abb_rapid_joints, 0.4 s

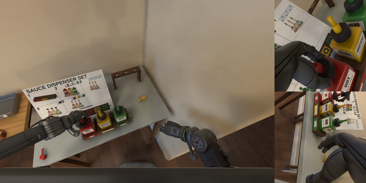R joints -31 23 -6 132 38 -58 -69, 312 -161 152, 40 -11 -91, 26 97 0, 62, tips 12 2 104, 20 77 105, 5 76 105, -8 34 55, -18 33 50. L joints -12 72 -32 124 15 -41 55, 357 293 146, -1 1 -100, -98 19 1, 40, tips 13 -14 104, 20 -66 105, 5 -67 105, -8 -34 53, -17 -33 48. Torso joints 930. Base. Head 0 55. Camera 122 1 769, 57 0 -82, 0 -100 0
T_ROB_R: MoveAbsJ [-31.3,22.9,-5.7,131.7,37.6,-58.0,-69.0], vmax, fine, tool0;
T_ROB_R: g_MoveTo 62.0;
T_ROB_R: Set_thumb [12.4,2.0,104.1];
T_ROB_R: Set_index [20.2,76.8,105.3];
T_ROB_R: Set_middle [5.2,76.3,105.1];
T_ROB_R: Set_ring [-8.3,33.9,55.4];
T_ROB_R: Set_little [-18.3,33.1,49.5];
T_ROB_L: MoveAbsJ [-11.9,71.6,-32.5,123.9,14.5,-41.3,55.2], vmax, fine, tool0;
T_ROB_L: g_MoveTo 40.2;
T_ROB_L: Set_thumb [13.1,-13.7,104.5];
T_ROB_L: Set_index [19.9,-66.2,105.2];
T_ROB_L: Set_middle [4.6,-66.8,104.7];
T_ROB_L: Set_ring [-8.1,-33.6,53.2];
T_ROB_L: Set_little [-17.5,-33.2,48.4];
Set_torso [929.5];
Set_base [0.0,0.0,0.0];
Set_head [0.1,55.0];

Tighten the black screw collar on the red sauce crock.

T_ROB_R: MoveAbsJ [-31.3,22.9,-5.7,131.8,37.5,-58.0,-69.0], vmax, fine, tool0;
T_ROB_R: g_MoveTo 62.1;
T_ROB_R: Set_thumb [12.4,1.8,104.1];
T_ROB_R: Set_index [20.2,76.9,105.3];
T_ROB_R: Set_middle [5.2,76.5,105.1];
T_ROB_R: Set_little [-18.2,33.1,49.6];
T_ROB_L: MoveAbsJ [14.6,78.9,-57.1,112.8,79.3,-23.1,-28.4], vmax, fine, tool0;
T_ROB_L: g_MoveTo 25.2;
T_ROB_L: Set_thumb [15.3,-43.4,96.0];
T_ROB_L: Set_index [18.2,-49.7,102.6];
T_ROB_L: Set_middle [4.7,-49.7,100.3];
T_ROB_L: Set_ring [-8.0,-33.5,50.2];
T_ROB_L: Set_little [-17.7,-33.2,45.6];
Set_base [0.1,0.0,0.0];
